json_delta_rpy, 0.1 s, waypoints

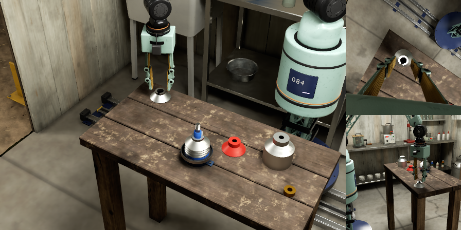R 566 -448 69, 0 1 -100, -44 90 1, 59. Camera 1777 396 1124, -65 -42 -64, -54 84 0

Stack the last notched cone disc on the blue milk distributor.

{"arm": {"position": {"x": 0.5, "y": 0.2, "z": -12.6}, "rotation": {"roll": -0.3, "pitch": -0.2, "yaw": 0.8}}}
